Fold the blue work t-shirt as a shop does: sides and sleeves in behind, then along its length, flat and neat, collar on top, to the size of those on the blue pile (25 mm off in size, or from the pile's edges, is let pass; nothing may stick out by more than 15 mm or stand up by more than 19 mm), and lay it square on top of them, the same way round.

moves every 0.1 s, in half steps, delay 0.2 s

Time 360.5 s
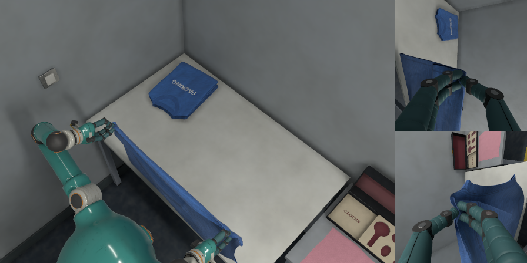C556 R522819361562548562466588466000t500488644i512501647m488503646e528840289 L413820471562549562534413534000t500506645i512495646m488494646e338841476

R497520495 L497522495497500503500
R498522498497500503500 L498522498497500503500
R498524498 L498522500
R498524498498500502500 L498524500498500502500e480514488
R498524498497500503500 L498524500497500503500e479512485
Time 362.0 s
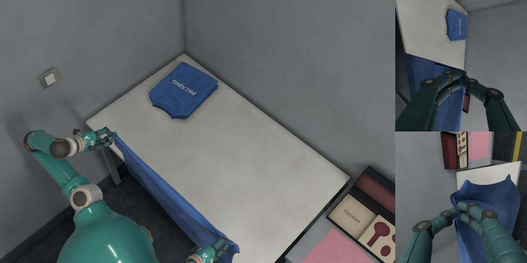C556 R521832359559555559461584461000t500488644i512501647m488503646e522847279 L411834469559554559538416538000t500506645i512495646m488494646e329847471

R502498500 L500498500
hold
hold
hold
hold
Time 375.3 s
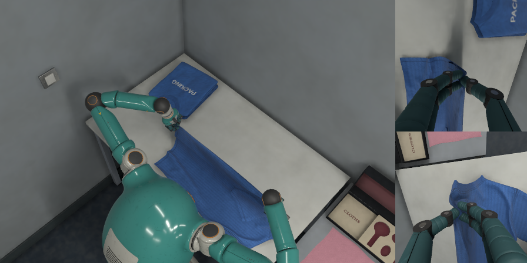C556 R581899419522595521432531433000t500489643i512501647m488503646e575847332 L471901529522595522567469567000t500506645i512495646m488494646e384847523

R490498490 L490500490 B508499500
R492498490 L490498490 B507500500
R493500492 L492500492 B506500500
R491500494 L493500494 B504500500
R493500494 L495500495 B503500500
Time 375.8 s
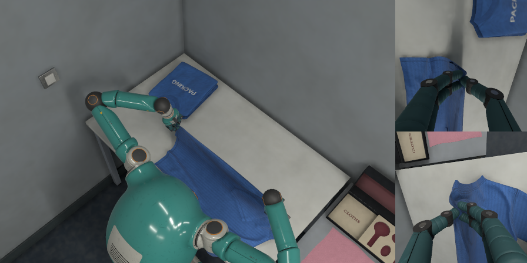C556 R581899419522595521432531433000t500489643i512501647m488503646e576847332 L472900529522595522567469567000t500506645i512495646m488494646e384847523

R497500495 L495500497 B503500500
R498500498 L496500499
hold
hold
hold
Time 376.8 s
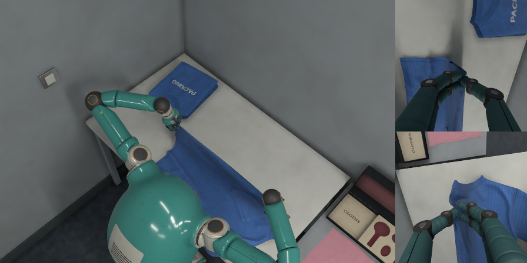C556 R581899419522595521432531433000t500489643i512501647m488503646e576846332 L471901529522595521567469567000t500506645i512495646m488494646e384846523

R514504513 L514506513497500503500
R517506516497500503500 L519506518497500503500
R520508519497500503500 L522508521497500503500
R524510522497500503500 L524508522497500503500
R525510524495500505500 L524510524497500505500
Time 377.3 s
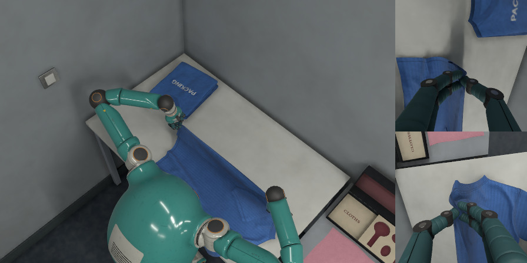C556 R584900422520596519432528432000t500489643i512501647m488503646e579847336 L475902532520596520568472568000t500506645i512495646m488494646e388847527

R524510522495500505500 L524510524495500505500
R524512522495500503500 L524512524495500503500
R524512522497500503500 L524512524497500503500
R522514521497500503500 L524512522497500503500
R522514521495500503500 L522512521497500505500
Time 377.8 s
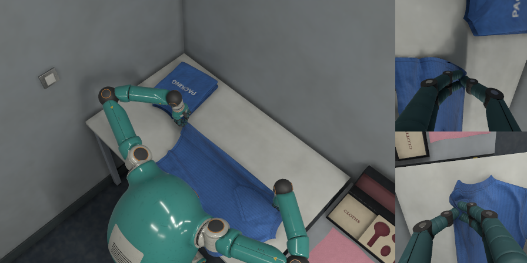C556 R591903428516598515431522431000t500489643i512501647m488503646e585850344 L481905538516598515569478569000t500506645i512495646m488494646e397850533

R522514521495500503500 L522514521497500505500
R522514521497500505500 L522514521495500503500
R522514519497500505500 L522514523495500503500
R522516519495500503500 L522514521497500505500
R520516519495500505500 L522516521497500505500
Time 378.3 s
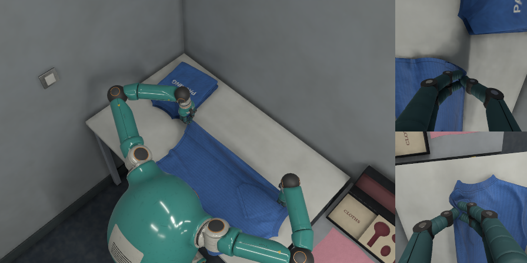C556 R597907434511599512430516430000t500489643i512501647m488503646e590854352 L487909544512599511570484570000t500506645i512495646m488494646e406854538

R520516521494502507500 L520516521495500505500
R520518521492500507500 L518516520492500507500
R520520519492500507500 L520518519492500508500
R520520519492500507500e509508535 L520520519494500509500e537506508
R520520519492500507500 L520520519494500507500
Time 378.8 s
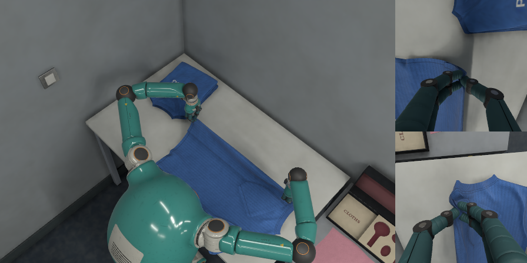C556 R602911439506600506429509430000t500489643i512501647m488503646e594858361 L493912549507600507571491570000t500506645i512495646m488495646e415857542

R520520519493500505500 L520520519493500505500
R519522518492500507500 L519524518492500507500
R519522518494500507500 L518524520494500507500
R519524518494500507500 L519524518494500507500
R519526518492500507500 L519524518492500507500
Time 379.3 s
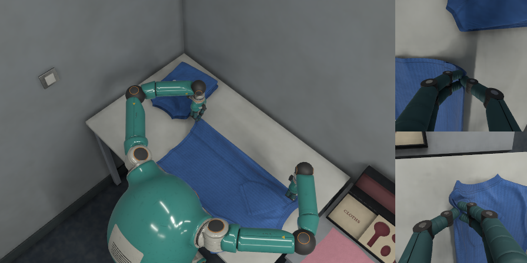C556 R608918445498600499429498430000t500489643i512501647m488503646e596861371 L498919555499600499571502570000t500506645i512495646m488495646e425861544

R519526518492500507500 L517524518492500508500
R517524516493500505500 L515524516494500507500
R514520513495500505500 L514520513497500505500
R510514508497500503500 L510514510497500503500
R507510506498500502500 L507510506498500502500
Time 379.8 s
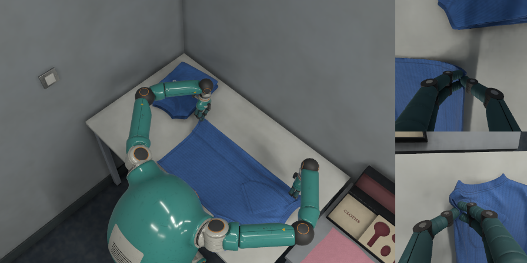C556 R612925449492599492430489430000t500489643i512501647m488503646e598866381 L503926560492599492571511570000t500506645i512495646m488495646e435865545

hold
hold
R500500498
L500500502500500502500
hold
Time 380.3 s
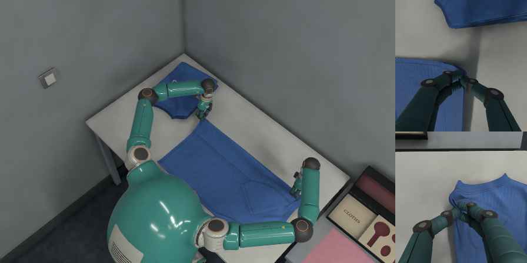C556 R614926450491599491430487430000t500489643i512501647m488503646e598868384 L504928561491599491570513570000t500506645i512495646m488495646e438867545

hold
hold
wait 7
R502502502498502502500 L502502502
R505506505 L505506503498500502500
R507510506497500503500 L507510506495500503500
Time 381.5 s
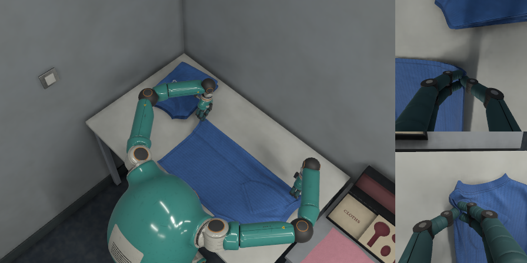C556 R614926450490599491430487430000t500489643i512501647m488503646e598868384 L504928561490599491570514570000t500506645i512495646m488495646e439867545

R509514506495500505500 L508512508495500503500
R510516508495500505500 L510514512495500505500
R510518510495500505500 L512518513495500505500
R512518511493500505500 L514518511495500505500
R510520510493500505500 L512520511495500505500
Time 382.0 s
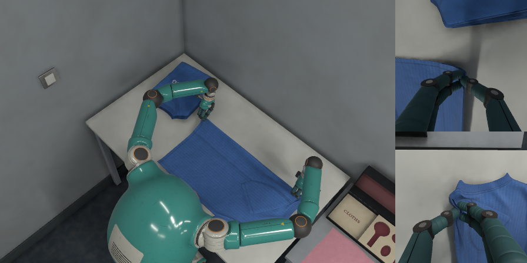C556 R616930452486598487430481431000t500489643i512501647m488503646e597870389 L506931563486598486570519569000t500506645i512495646m488495646e444869545

R510520508495500505500 L512520513495500505500
R510520508494500507500 L510520510494500507500
R510520508494500507500 L510518510494500507500
R508520508493500505500 L510520510495500505500
R508520508493500505500 L510522510495500505500
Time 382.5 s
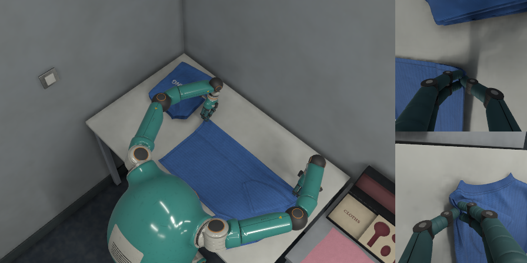C556 R618935455480596481432473432000t500489643i512501647m488503646e596874399 L509936566481596481568527568000t500506645i512495646m488495646e454873543

R508518508492500507500 L508522508494500507500
R507518506494500507500 L508518508494500507500
R505516505495500505500 L507516506495500505500
R503512503495500503500 L503512503497502505500
R502508502 L502508502
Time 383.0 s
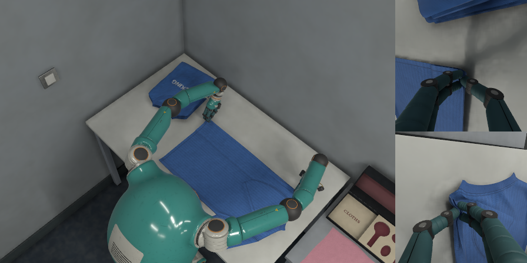C556 R620941457474593475433464434000t500489643i512501647m488503646e592878410 L512942569476594475566535566000t500506645i512495646m488495646e466877539

R502504502 L502504502500500502500
hold
hold
L500500500
R500500500500500502500
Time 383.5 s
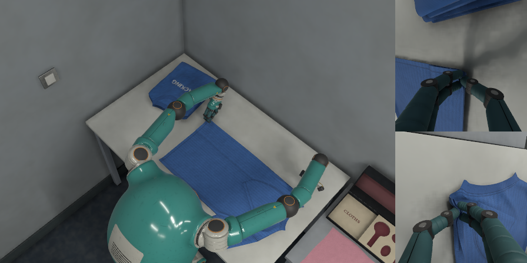C556 R621942457474593474434463435000t500489643i512501647m488503646e590879414 L512943569473593474566537565000t500506645i512495646m488495646e472879536

Rt500524486i500478486m500481488 Lt500472482i500520489m500521488
Rt500513494i500492494m500493495 Lt500486490i500508494m500509494
Rt500496500i500512499m500511500 Lt500507498i500490499m500491499
Rt500487502i500521500m500519501 Lt500517500i500482501m500483501
Rt500485503i500521500m500520501 Lt500519502i500481502m500482502
Ri500514500m500513501 Lt500513502i500487502
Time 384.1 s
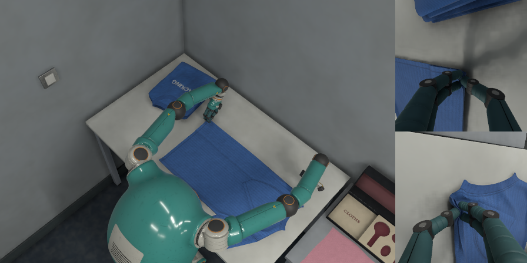C556 R621942457473593474434462435000t500489643i512505646m488506645e590880415 L512943569473593474566537565000t500508644i512493645m488493645e472879536

R500500500t500496500i500505500m500505500 Lt500505500i500495500m500495500
Lm500499500
Rt500501500 Lt500499500i500501500
hold
hold
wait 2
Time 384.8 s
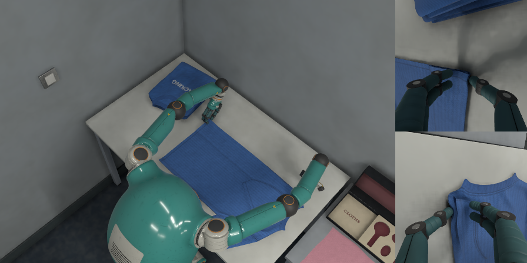C556 R621942457473593474434462435030t500476646i512523646m488523646e590880415 L512943569473593474566537565030t500524645i512477647m488477647e472879536

R503496503503500497500 L503496503503500497500
R507490506506500493500 L507490508506500493500
R508480508511500488500 L506482510508500490500
R508474510513500486500e518472457 L506474510513500486500
R503466505516500485500 L503464505516500485500
R498458500516500485500 L498456502514500485500
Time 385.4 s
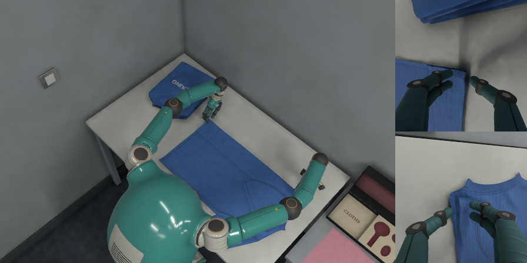C556 R622939459479596479432471433030t500476646i512523646m488523646e592878411 L514941571479595479568530567030t500524645i512477647m488477647e468877538

R495450495516500485500 L493446496514500485500
R491448494513500486500 L489444494514500485500
R488448491513500486500 L487444493514500485500
R486450491513500488500 L486446491511500486500
R486454491510500490500 L484450488508500490500
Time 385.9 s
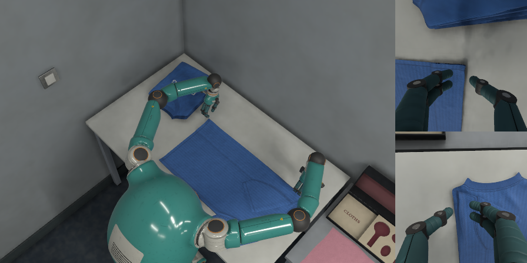C556 R621927458494600492429490430030t500476646i512523646m488523646e597869395 L512927570493600493571510570030t500524645i512477647m488477647e450869544

R486458491508500493500 L484456490506500493500
R484460490 L484460490
R482462488 L483462486500500500500
R479462485e498478483 L479462483
R475464484e496476479 L475462482
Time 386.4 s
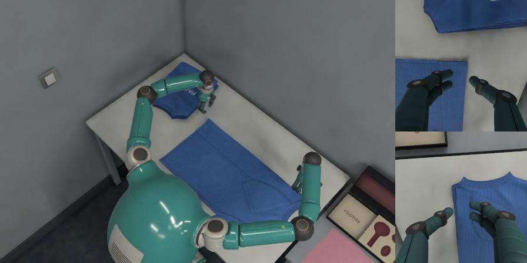C556 R617915455501600500429500430030t500476646i512523646m488523646e597863384 L508914567501600500571500570030t500524645i512477647m488477647e438862545

R471464481 L472462480
R470466479 L470466477
R468466479 L469464475
R466466478 L467466472
R464468476 L466468470e463480492
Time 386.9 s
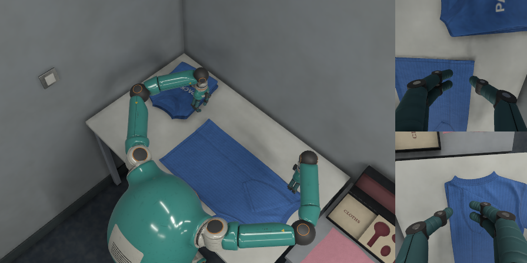C556 R610905450501600500429500430030t500476646i512523646m488523646e596857379 L501904562501600500571500570030t500524645i512477647m488477647e430857544

R461470473 L464470470e461476490
R457472472 L460472467e459482489
R455472470 L458474466
R453472469 L457474464
R453476469 L455478464
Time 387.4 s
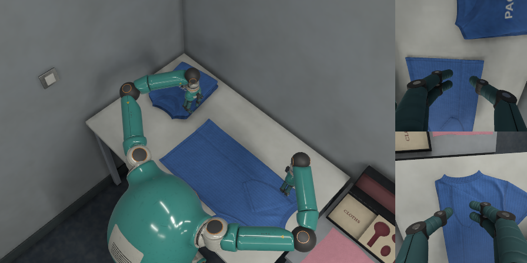C556 R599896443501600500429500430030t500476646i512523646m488523646e595853371 L491896553501600500571500570030t500524645i512477647m488477647e420852542

R455480470 L459482464
R461484473 L464486470
R470488479 L470490477
R479492485 L479492483
R489496494
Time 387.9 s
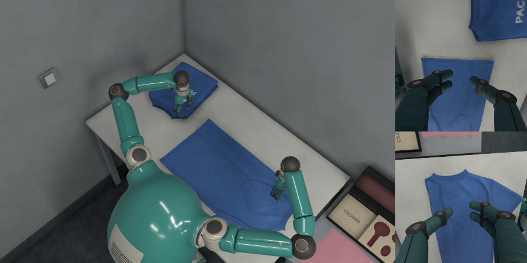C556 R587890435501600500429500430030t500476646i512523646m488523646e593850364 L479890544501600500571500570030t500524645i512477647m488477647e408849538

L498500498
hold
hold
hold
B492500500
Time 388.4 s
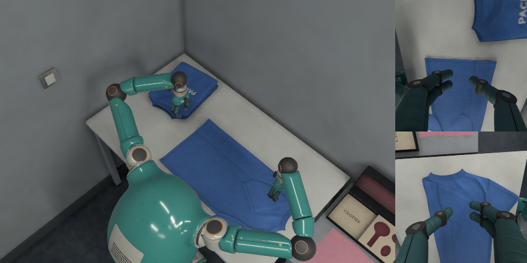C556 R585890434501600499429500430030t500476646i512523646m488523646e592850362 L477890542500600499571500570030t500524645i512477647m488477647e405849537

B479500500
B464500500
B452500500
B444500499
R498500498 B442500499
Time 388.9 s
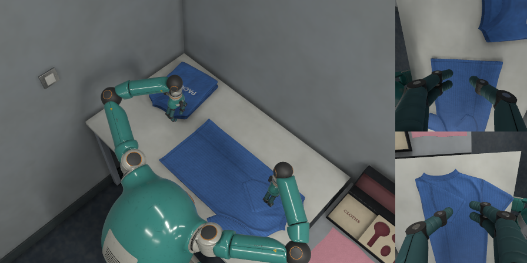C556 R577890426500600499429499430030t500476646i512523646m488523646e586850356 L470890535500600499571501570030t500524645i512477647m488477647e400849531

B444500500
B451500500
B461500500
B473500500
B488500500
